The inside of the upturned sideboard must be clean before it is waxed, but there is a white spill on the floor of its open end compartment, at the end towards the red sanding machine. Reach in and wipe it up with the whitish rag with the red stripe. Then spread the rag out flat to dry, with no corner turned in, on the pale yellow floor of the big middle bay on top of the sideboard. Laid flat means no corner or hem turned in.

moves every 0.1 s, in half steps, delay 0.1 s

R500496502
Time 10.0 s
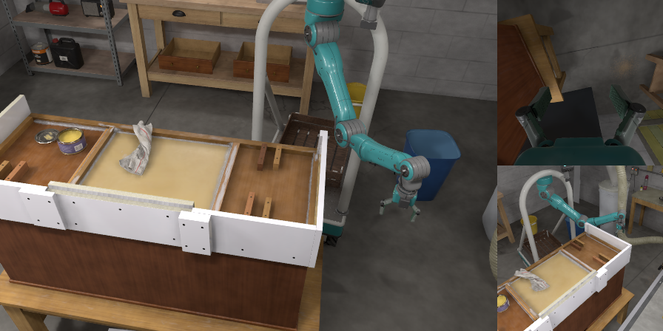C542 R644788505500600500595500469096

R494488490500504500500
R486472474500512502500
R474452455500522502500
R465440440499528504500
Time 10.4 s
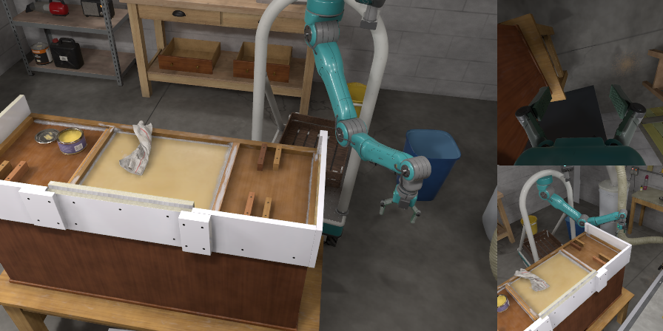C542 R643785501499600500593501463096

R458430434497532503500
R456424436497532503500
R451422441496532501500
R447420446496532501500
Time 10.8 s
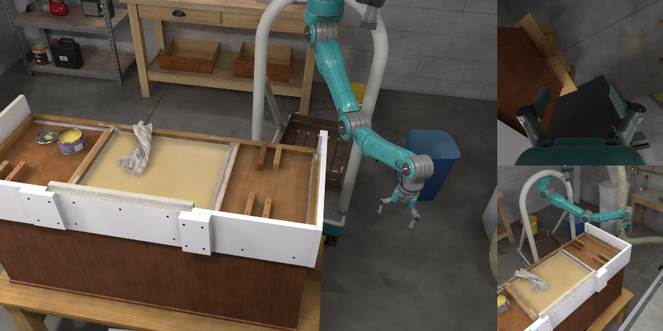C542 R634770487497600500581503442096

R441420453496534501500
R438418458494532499500
R433420463494532499500
R429420468495532497500
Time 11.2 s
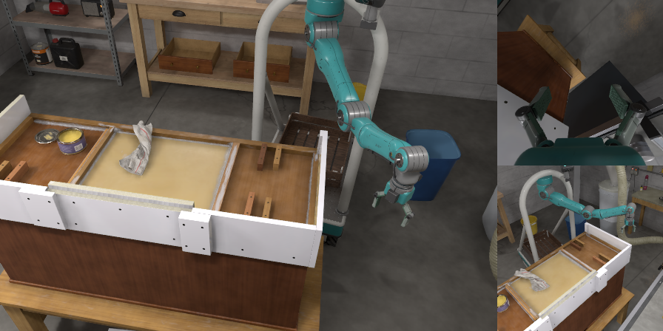C542 R621753476497600498564500424096

R428422472493532496500
R423424477493532496500
R420428481493532494500
R417430484491532494500
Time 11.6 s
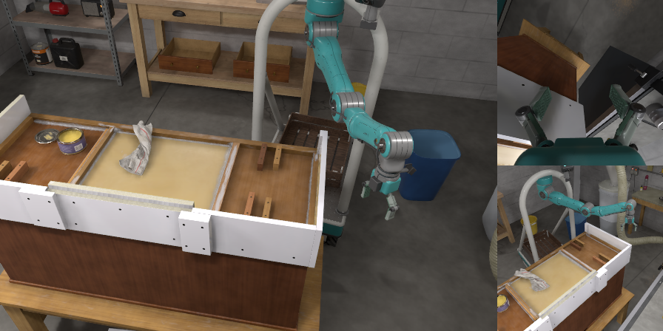C542 R605737470499600494544495410096

R413434487491532494500
R411438493492532492500
R406442496492532492500
R403448499492532492500
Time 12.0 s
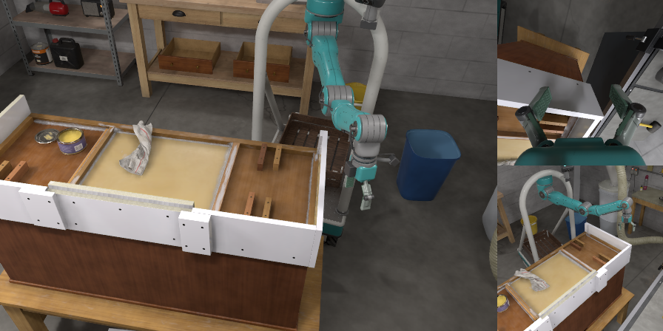C542 R586723467502599488520488403096

R403454503492532492500
R400462507492534492500
R397466510492534492500
R396472514492534490500
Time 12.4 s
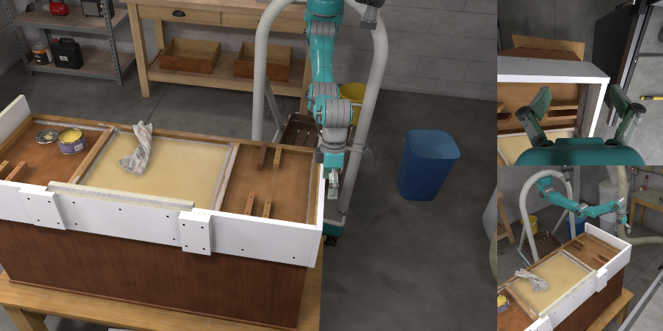C542 R564714467505598481494481402096

R395480518494532490500
R396486522494532492500
R395488526494534492500
R396494528496534493500
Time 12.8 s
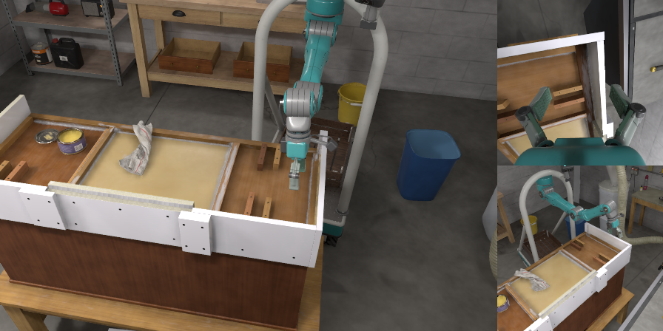C542 R541710470506597475468478408096

R396496530496534493500
R399500535496532493500
R398502539496532493500
R399504541498534493500
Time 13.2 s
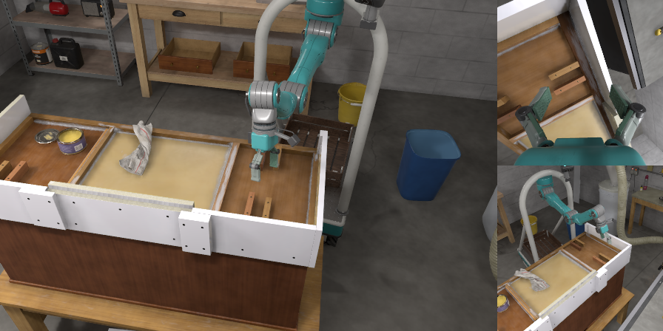C542 R518711477505595470445478420096

R401502544498534493500
R404502547496534493500
R405504551496534493500
R407504554496534491500
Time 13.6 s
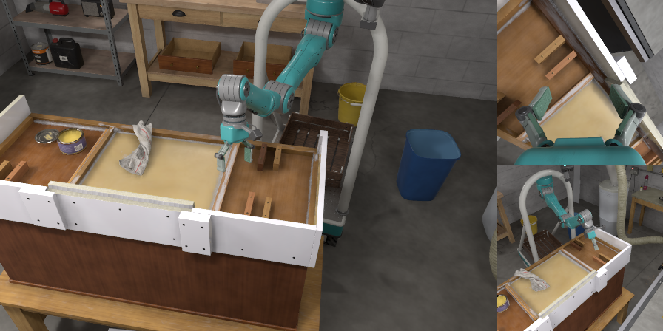C542 R496712486502594467425480437096

R408502556496532493500
R409502560496532493500
R411502561496534493500
R413500563493534494500
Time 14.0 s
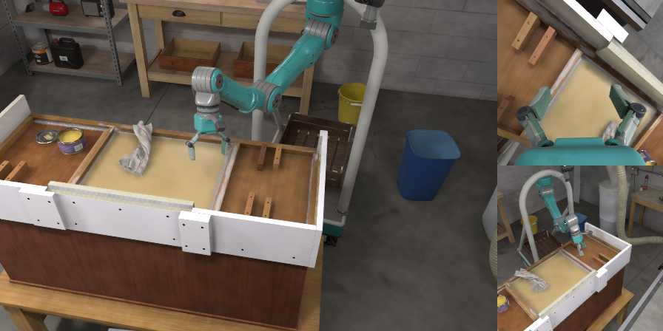C542 R476713498499593463410483459096

R414498566493534494500
R416500568493534494500
R418498568493534494500
R418500568493534494500
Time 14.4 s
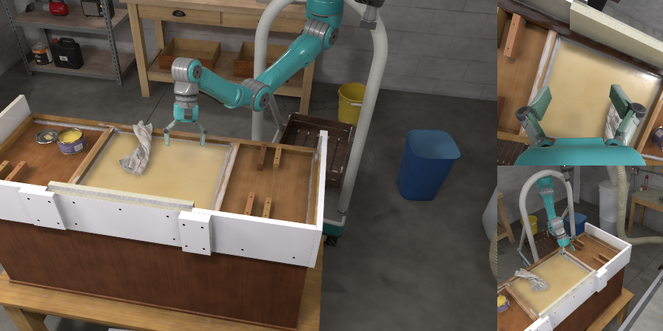C542 R456713512494591459402486484096

R419500571491534494500
R421502571491534496500
R420502573491534496500
R422502576491534496500
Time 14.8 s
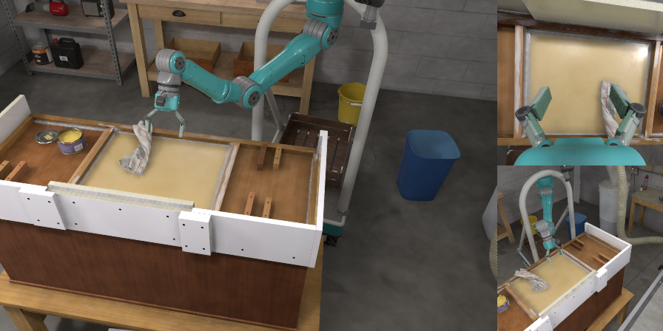C542 R438714527487589456401491511096

R423504578490534498500
R426504577490534498500
R426504577491534496500
R428504575491534496500
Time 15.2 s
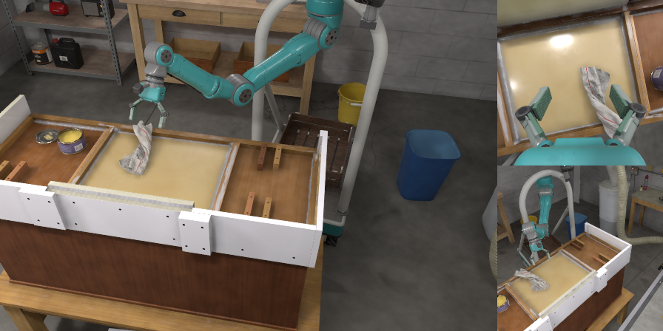C542 R421716544478586454407496536096

R441504564492528498500
R458502547494522499500
R474500529496514499500
hold
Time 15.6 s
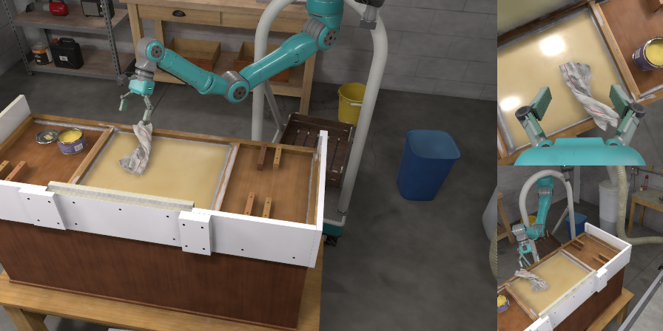C542 R409717556471584454416501554096

R501498502
hold
hold
R504496501
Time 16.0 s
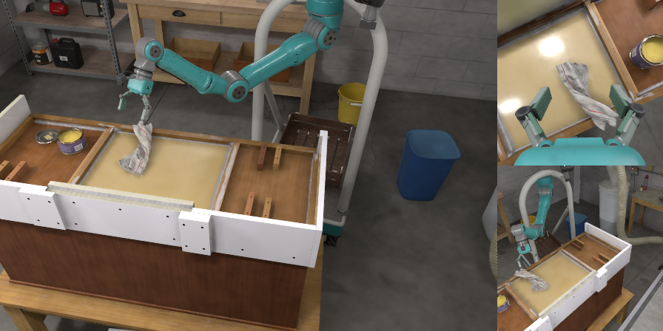C542 R408717556471584454416501555096

hold
R506494501
R506492501
hold
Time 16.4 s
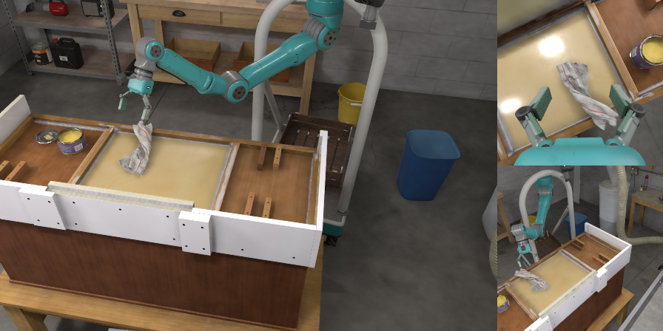C542 R408717556471584454416501555096

R503496503
hold
R501496502500500502460
R495510495498500501460
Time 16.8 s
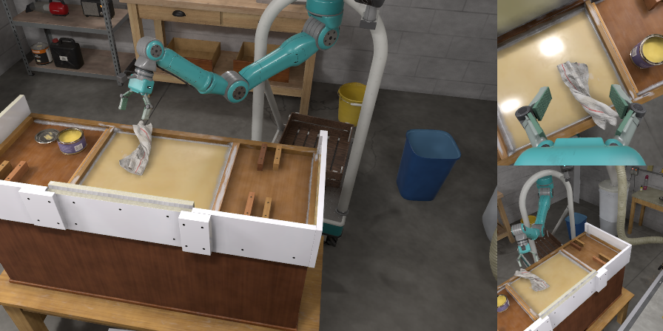C542 R408717556471584454416500555096

R487532485496502501460
R476556473493502502500
R467572465493502504500
R462582460491504504460
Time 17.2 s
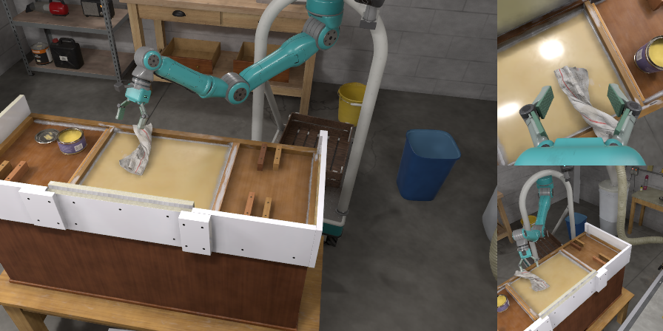C542 R404726552469582452417501555083

R462586460489504503460
R467582467491504504460
R477572478493504504466
R489560487
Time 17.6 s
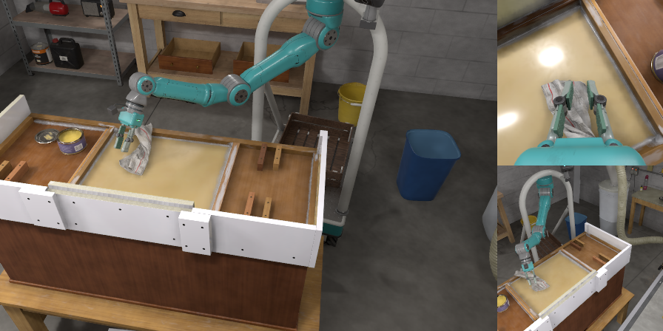C542 R396744544467578448418503557016

R497552497
R502540500
R501526502500500502524
R506512499
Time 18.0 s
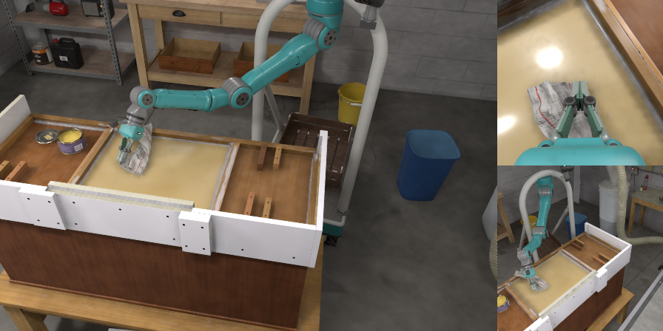C542 R395756542466577447418503558000

R509502496500500500500
R514500493
R514500495
R511502497502502500500
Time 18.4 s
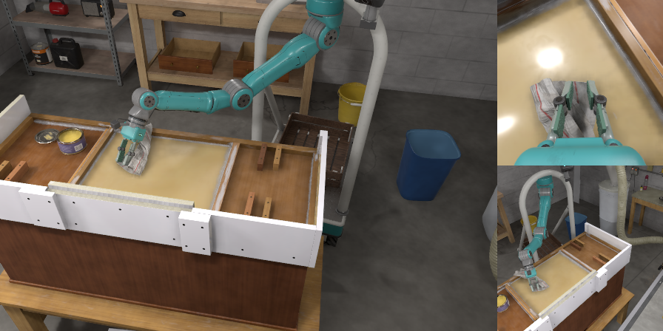C542 R397756541465577447418503558024

R507502496503504505500
R505502497503504505500
hold
hold
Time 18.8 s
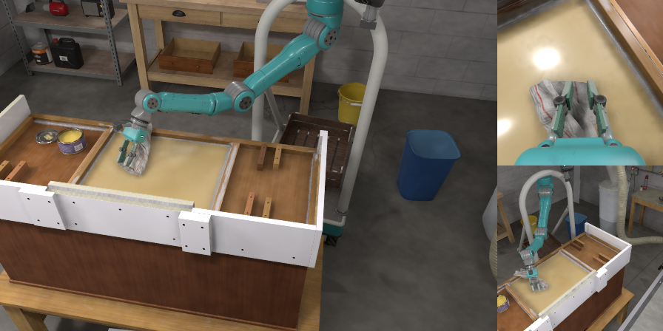C542 R398756541462577449420500560024

R501502502500500498490
R501502502500500498490
R504502501500500500490
R504502501502500500490
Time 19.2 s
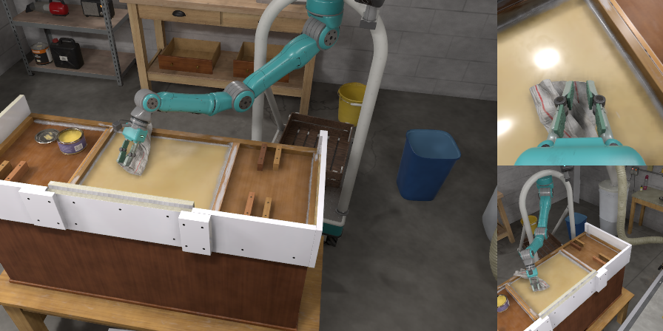C542 R398756541462577449420500560016

R501502502502500500493
R501502502500500500493
R501502502500502500493
hold
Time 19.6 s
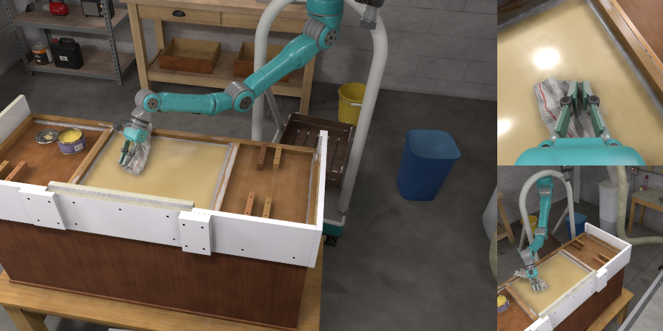C542 R398756540462577449420500560003

R501500502500500500495
hold
hold
hold
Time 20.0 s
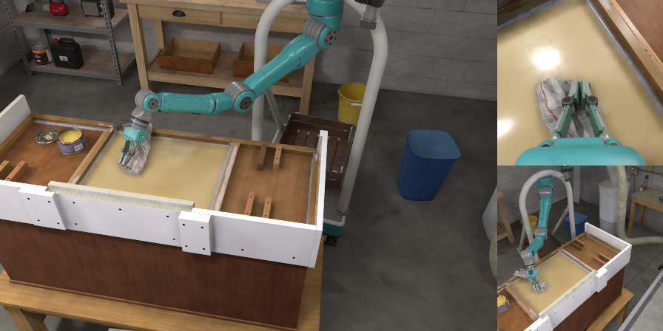C542 R398756540462577449420500560002

hold
hold
hold
hold
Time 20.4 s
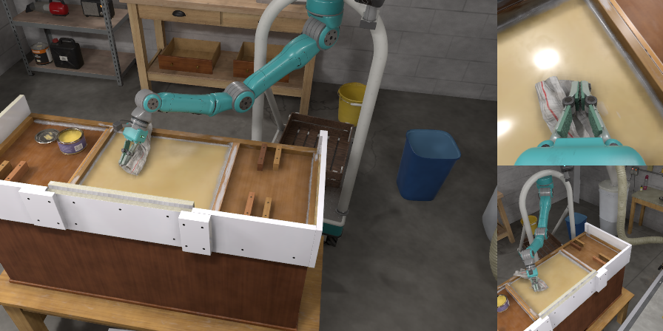C542 R398756540462577449420500560001

R507480514
R512454526
R516426537
R520412546
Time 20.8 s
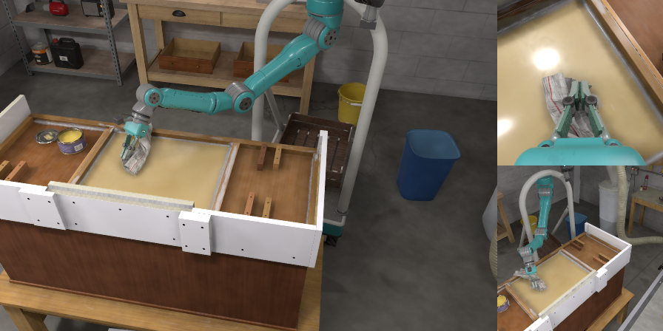C542 R399750544461577449420500560001

R526408554499496496500
R533410557498492493500
R542420566494486492500
R553434570488480489500
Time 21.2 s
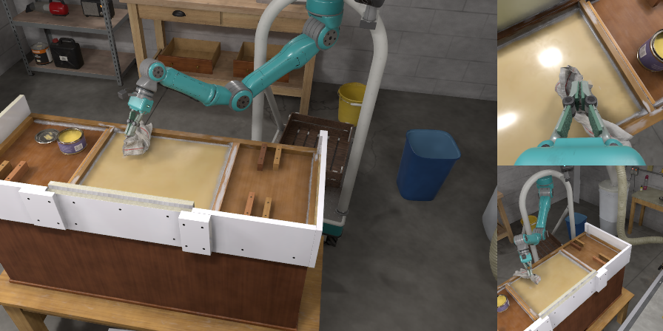C542 R405731556465577446418503557001

R562448577484476488500
R569458579484474488500
R573474580484476490500
R578488579482478491500
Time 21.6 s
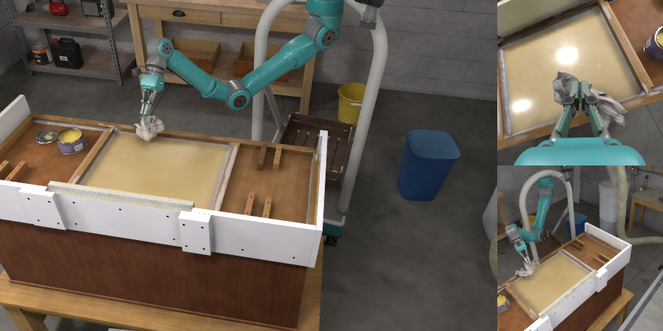C542 R418721572480572434410514542001

R583504574481478493500
R586516568483480494500
R586530560486482497500
R586540552488484499500
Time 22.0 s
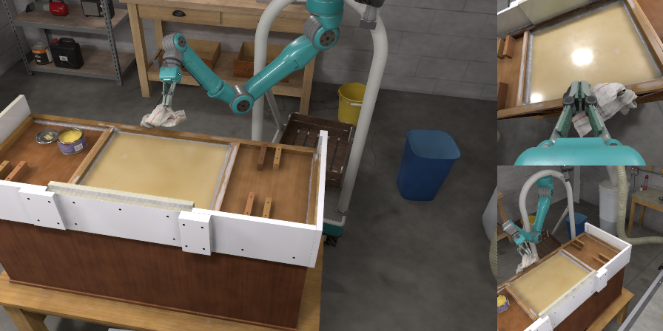C542 R435724587492564423406521527001

R587552540492488500500
R587560531495492503500
R586568521499494506500
R581572513502494507500
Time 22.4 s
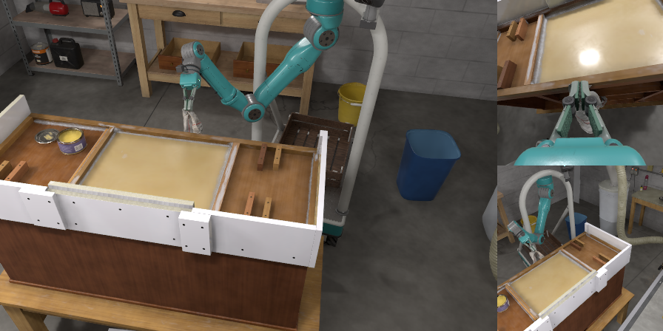C542 R454736596496559420404520520001

R579576505507498506500
R578578500507500506500
R575578496509502506500
R573578495511502505500
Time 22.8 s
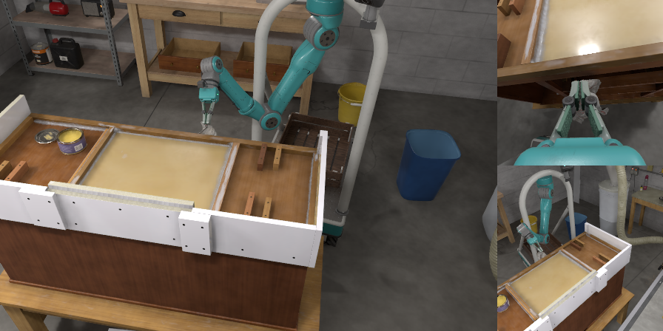C542 R470753596493562422403514520001

R574580493513502505500
R572580493513504505500
R572580493514506503500
R571580495514506503500
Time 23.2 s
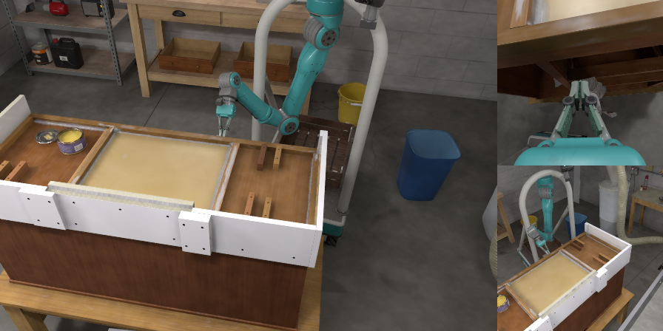C542 R486771594488569429403508524001

R569580494514504503500
R569580494514504501500
R569582494514504501500
R567584494514504501500
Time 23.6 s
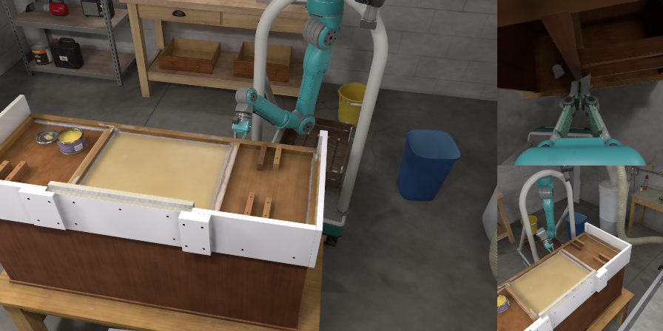C542 R501789593484576437404504529001

R565584493515502499500
R564584491513502499500
R561586488513500499500
R559586487511500498500
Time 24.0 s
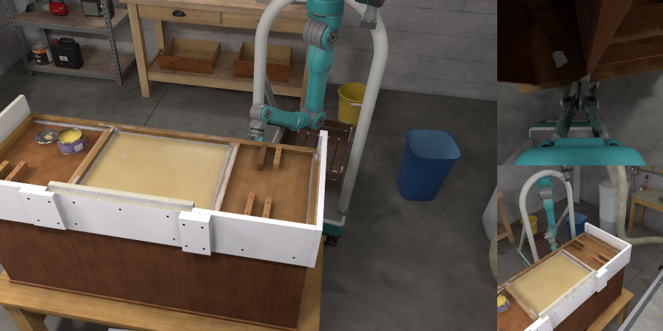C542 R515808591483582446405501531001

R559588486511498497500
R559588486509498496500
R557586485509496496500
R553580486509496498500
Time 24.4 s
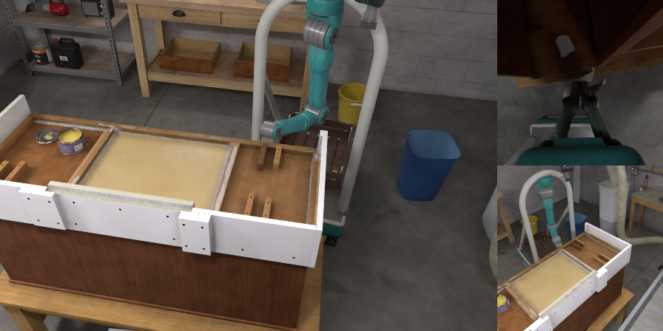C542 R528828587485587453405500530001

R542564490507498498500
R529544493505498497500
R515522497
hold
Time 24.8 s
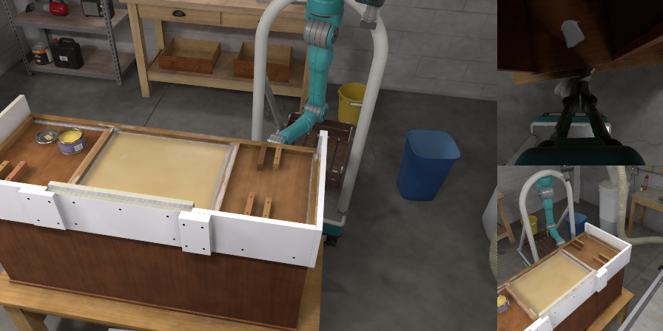C542 R536841585488590457404500528001

hold
hold
hold
hold
